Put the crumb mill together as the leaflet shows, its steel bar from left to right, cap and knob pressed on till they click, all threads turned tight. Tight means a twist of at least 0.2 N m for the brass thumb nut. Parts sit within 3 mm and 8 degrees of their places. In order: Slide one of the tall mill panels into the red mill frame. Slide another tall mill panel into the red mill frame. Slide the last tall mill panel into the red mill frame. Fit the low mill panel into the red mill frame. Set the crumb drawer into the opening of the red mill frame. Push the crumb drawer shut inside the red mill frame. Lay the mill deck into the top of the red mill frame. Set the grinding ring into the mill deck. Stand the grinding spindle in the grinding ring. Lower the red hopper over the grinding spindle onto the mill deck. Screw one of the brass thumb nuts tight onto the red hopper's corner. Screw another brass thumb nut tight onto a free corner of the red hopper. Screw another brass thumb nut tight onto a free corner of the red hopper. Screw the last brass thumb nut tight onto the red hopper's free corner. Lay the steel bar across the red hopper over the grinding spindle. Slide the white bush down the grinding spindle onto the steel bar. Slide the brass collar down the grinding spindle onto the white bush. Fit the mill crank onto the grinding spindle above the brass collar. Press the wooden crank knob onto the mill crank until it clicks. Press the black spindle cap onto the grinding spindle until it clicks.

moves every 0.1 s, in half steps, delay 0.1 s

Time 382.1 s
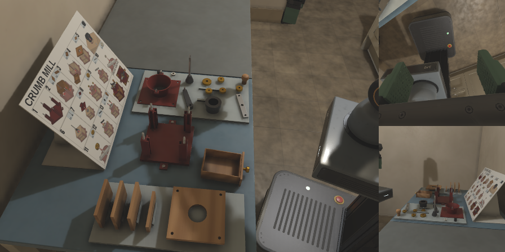C550 R584627471500600500543500590094e637561406

hold
B499500505
B496500517
B491500535
R500500497 B488499551
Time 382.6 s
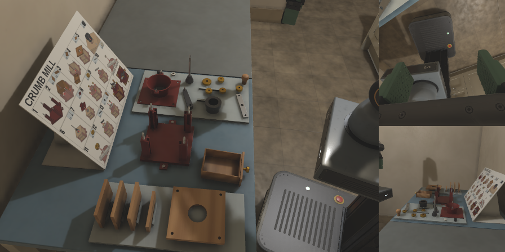C550 R582627467500600500539500592094e638561404

B485499562
R499500499 B484499567
B483499567
B484499563
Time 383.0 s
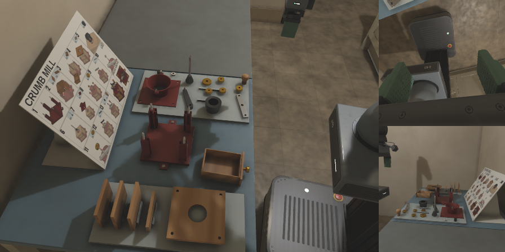C550 R575627448500600500520500598094e642561398

B487499554
B490499541
B494500525
R500500503 B499500511
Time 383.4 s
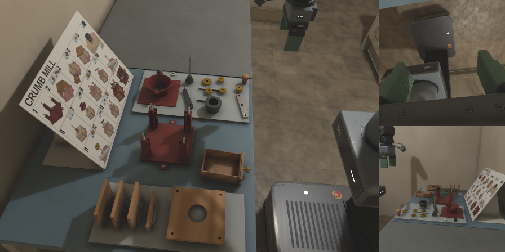C550 R573627435500600500507500600094e645561394

B510500514
B523500531
B535501549
B539502557
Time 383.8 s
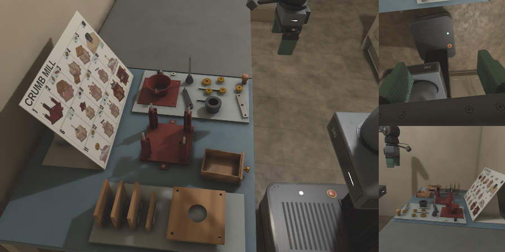C550 R561627428500600500499500600094e636561393

R499500499 B536502553
B527501537
B514500515
B511500493
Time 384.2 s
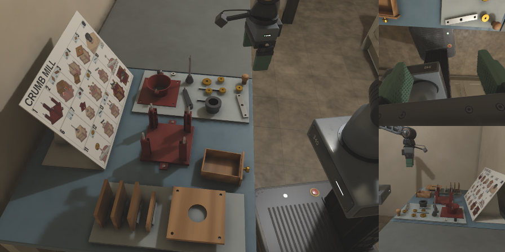C550 R545627415501600500488500599094e624561389

R506498503 B521500473
B536499455
R491504502 B548498443
B552497439
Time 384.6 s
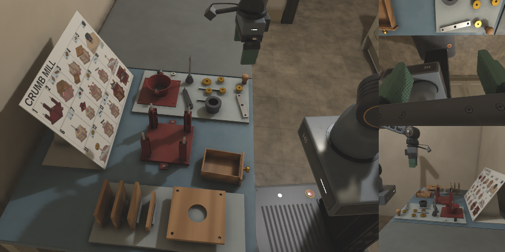C550 R535627427500600500499500600094e611561391

B549497444
B539498455
B525499473
hold
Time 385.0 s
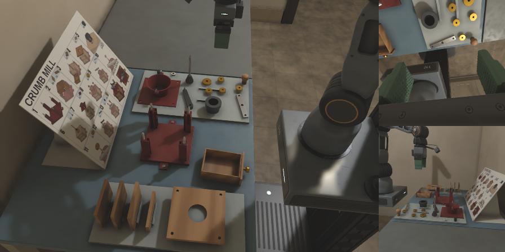C550 R524628442500600500513500599094e594561396

R504498496
hold
hold
hold
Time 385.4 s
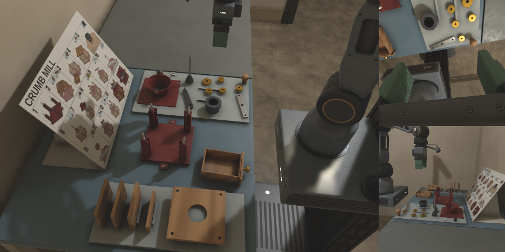C550 R525627441500600500513500599094e595561395

hold
hold
hold
R492506485500492500460
R480514467500484500460
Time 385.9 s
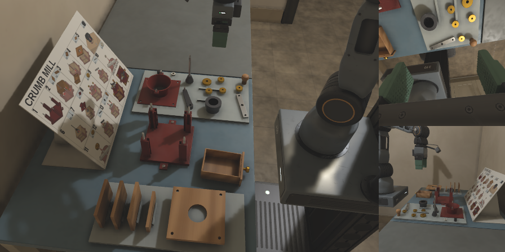C550 R525627441500600500512500599094e594561395

R464524443500474500460
R453530424500464500460
R447534413500458500460
R446536408500456500460
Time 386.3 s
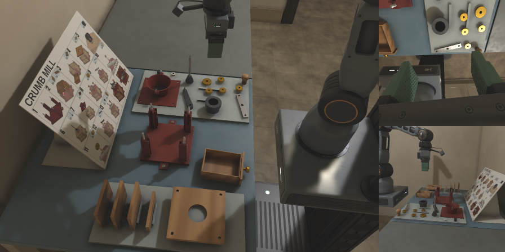C550 R516633427501600500490500600069e591561395

R445538407499454501463
R446538408499454501500
R445536410499456501500
R445536410499456501500
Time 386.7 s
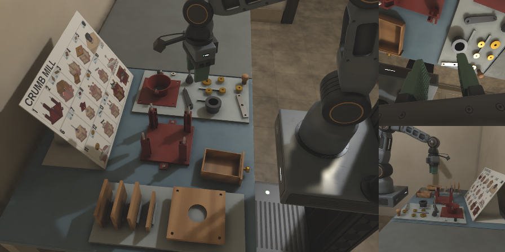C550 R504642405500600500454500589029e583563393

R443536408499456501500
R445536410500456500500
R445536410500456500500
R443538408499456501500
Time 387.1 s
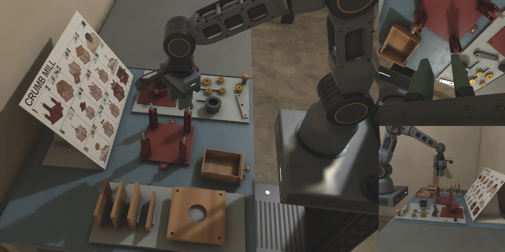C550 R494649388501600500431500572028e570567389

R443538408499456501500
R445536410499456501500
R445536410499456501500
R445536410499456501500
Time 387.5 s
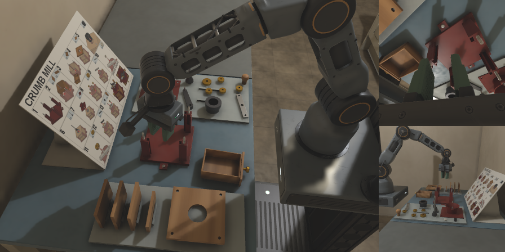C550 R482657368501600500411500546028e557575381

R446536411499456501500
R447534415500458503500
R459526434501468501500
R472518458500480500500
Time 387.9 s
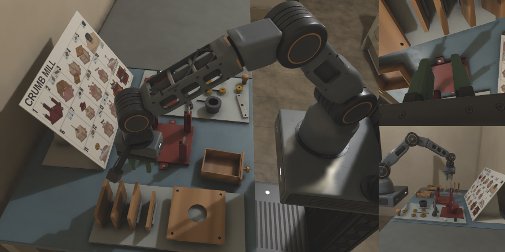C550 R471665349500600500401500517028e547586372

R487508480499490501500
R495502494
hold
hold
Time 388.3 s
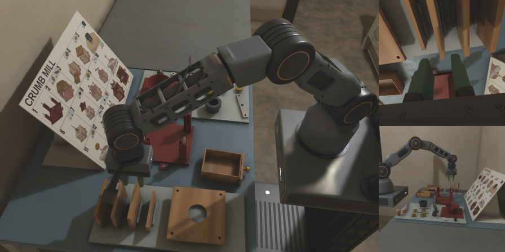C550 R469666345500600500400500510028e545589371

hold
hold
R496510484
R494524467
R495542456
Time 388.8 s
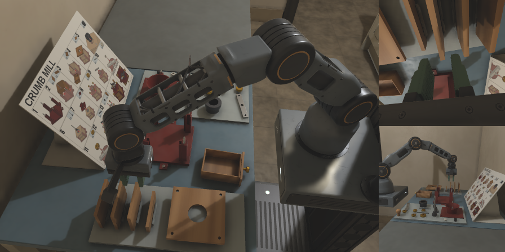C550 R468668343500600500401500510028e544591369

R495552456
R497552473
R499542490
R500522500
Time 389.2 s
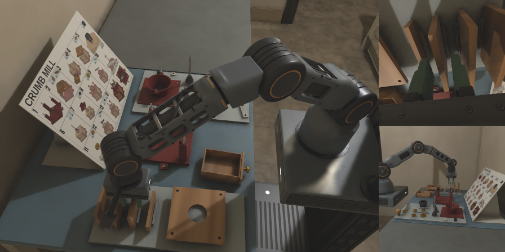C550 R468678335500600500401500510028e541597365

hold
hold
R500498503500500500472
hold
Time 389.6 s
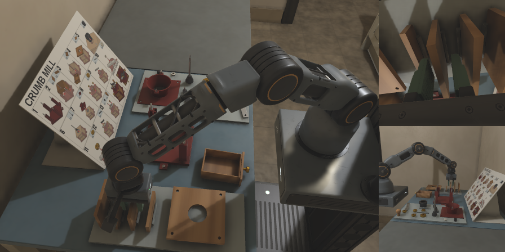C550 R468680336500600500401500510028e541597365

R500500500
hold
hold
hold
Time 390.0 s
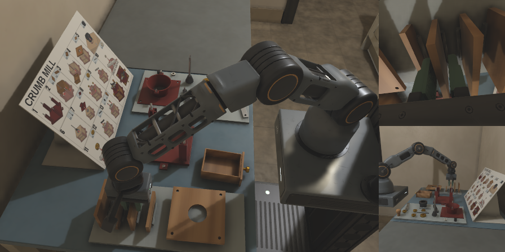C550 R468680336500600500401500510011e541597365

hold
hold
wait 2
R500480500
R500458503
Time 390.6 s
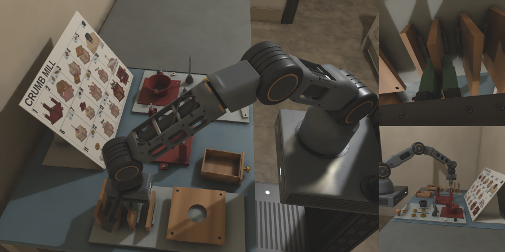C550 R468680336500600500401500510007e541597365

R501428510
R502408523
R505406544
R508418566500500503500
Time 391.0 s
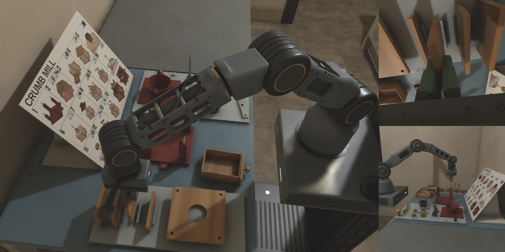C550 R468664339499600500401499510007e546589369

R509438584501502504500
R511456595501502504500
R511474601501502504500
R511484604501502504500
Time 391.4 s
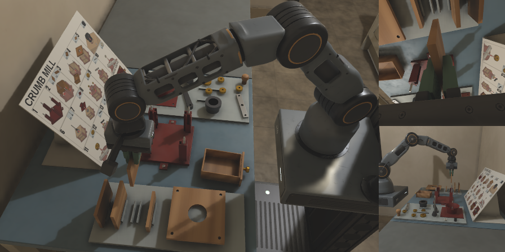C550 R470651360496600500401496511007e552579379

R511488607501500504500
R512492608503500506500
R512494605503502506500
R511498598501502504500
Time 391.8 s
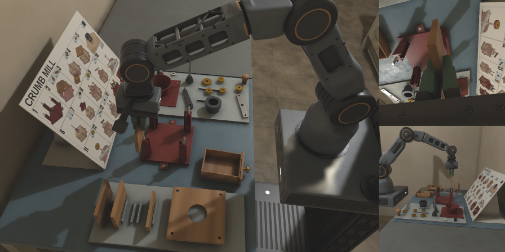C550 R472649381492600501401492512007e558574388

R506516578
R504536555500500503500
R502544528
R500540508
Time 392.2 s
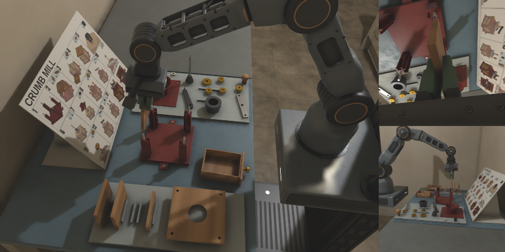C550 R473654396490599501401490512007e558574392

R500524500
hold
hold
hold
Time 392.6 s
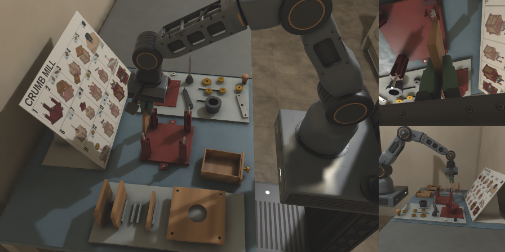C550 R473658396490599501401490512007e557575392

R500506497
R502510496
R506510497
R507506499501500499500
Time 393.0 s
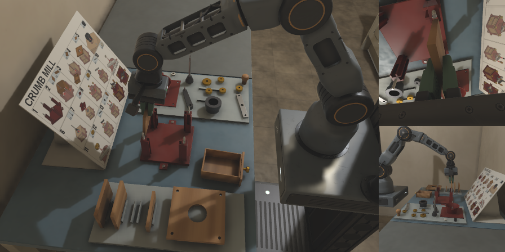C550 R474660396490599501401490512007e557575392

R499504501501500489500
R490506501498500477500
R490508501497500481500
hold
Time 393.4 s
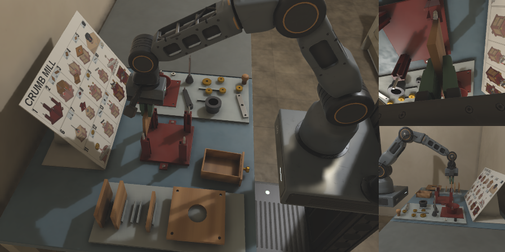C550 R473661396500600500401500512007e551579392

hold
hold
hold
R500518500
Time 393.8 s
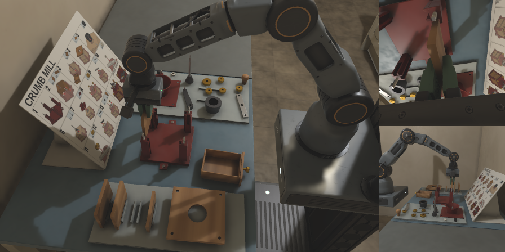C550 R472661396500600500401500512007e551579392

R500538500
R499562501
R500576500
R500568500
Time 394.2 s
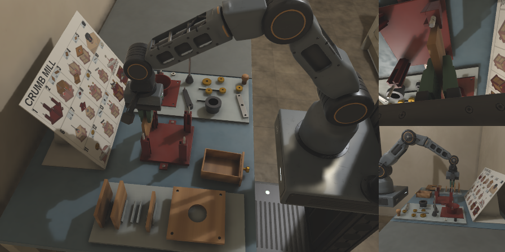C550 R472671396500600500401500512007e547583393

R500548500501500501519
R500522500
hold
hold
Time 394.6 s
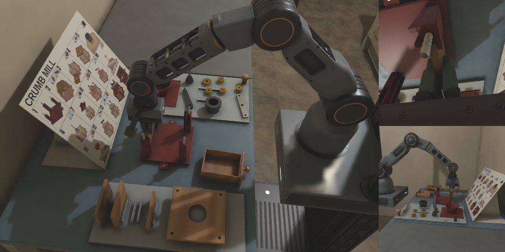C550 R473679396500600500401500512007e545585393

hold
R500500500
hold
hold
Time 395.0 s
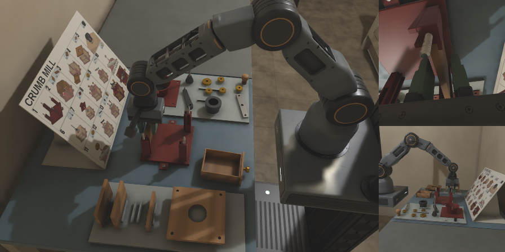C550 R473679396500600500401500512026e545585393

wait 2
R500482500
R500460497
R496434487
R491422470
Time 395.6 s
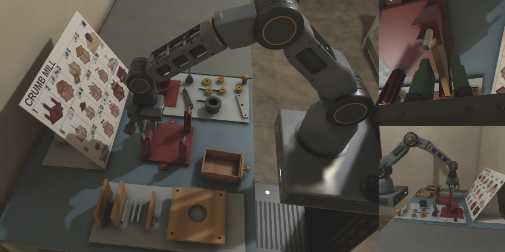C550 R472674395500600500401500512026e548582392

R483434440
R477460415
R471482402499498499500
R471494400
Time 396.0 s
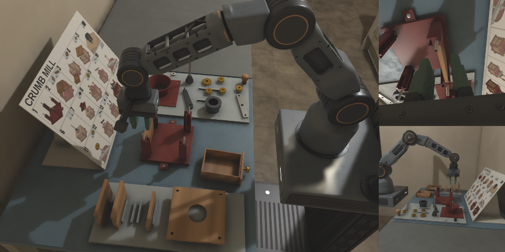C550 R468662381500600500401500512026e547583385

R471498400500498500500
R471500397
R471506400
R473512405500498500500
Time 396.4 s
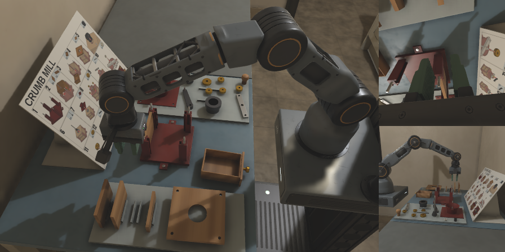C550 R462661359500600501401500511026e542591375

R480522434
R489528464
R496518487
R499506499
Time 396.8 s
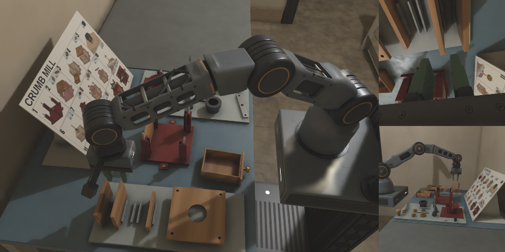C550 R459666346501600501401501510026e538599370

hold
R500500500
R499500496
R498508483
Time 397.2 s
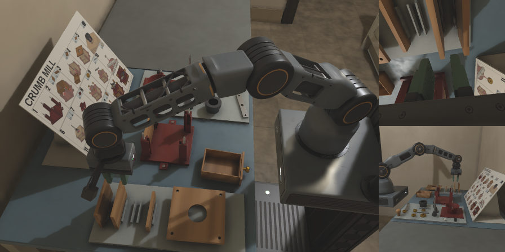C550 R459666346500600501401500510026e538599370

R496522469
R495542456
R495552456499500501500
R497550473
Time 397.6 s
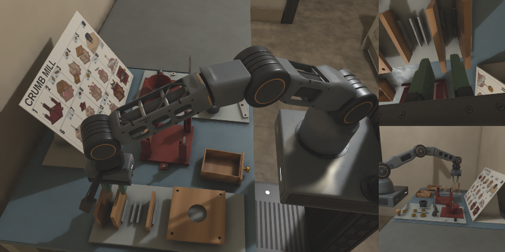C550 R458673339500600501401500510026e536605366

R500540492
R500524500
hold
hold
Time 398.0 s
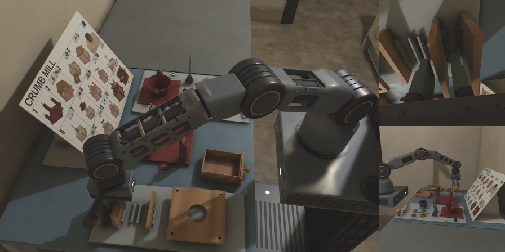C550 R458680337500600500401500510026e535608365

R500498500499500499474
hold
R499500501500500500500
hold
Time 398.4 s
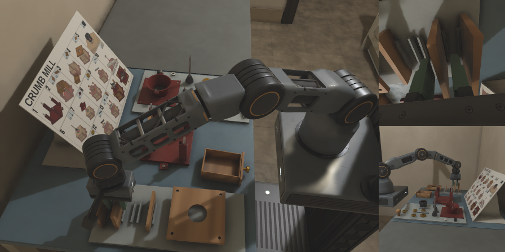C550 R458680337500600500401501510017e535608365

hold
hold
hold
hold
R501478501
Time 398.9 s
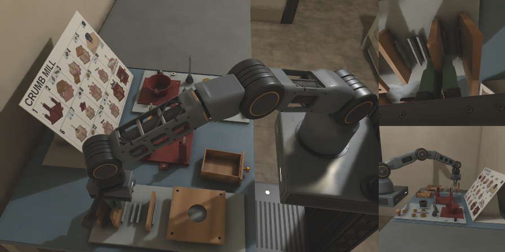C550 R458680337500600500401500510007e535608365

R503454503500502500500
R508426517500510500500
R515412535503522500500
R527416559503538500500
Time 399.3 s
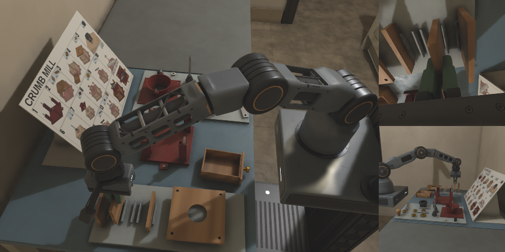C550 R459668339500600500401500515007e538600368

R536434578503552500500
R541454593504560499500
R544466598504564499500
R546472601506566500500
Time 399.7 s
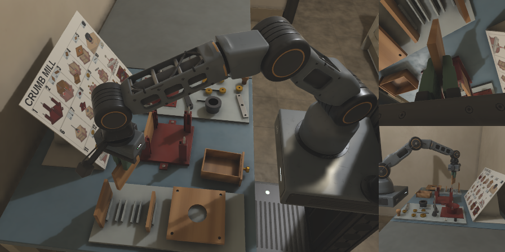C550 R466655356500600502415499552007e548584377

R546474601504566502500
R546476601504566502500
R545476603507566502500
R545476603507566502500
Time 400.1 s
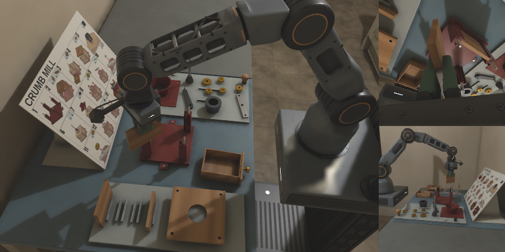C550 R476650378501600505450496586007e558574386

R543478601506566503500
R542486600504564504500
R540500591504558504500
R530528565506542503500
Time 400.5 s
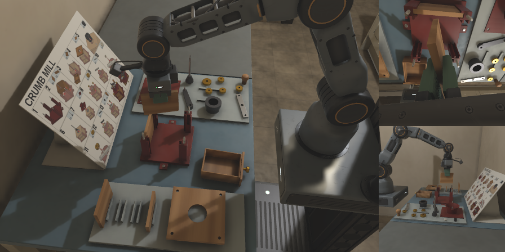C550 R485646400501600508496492600007e566569392

R517552539504526502500
R505558517
R501546504
R501526499500500500500
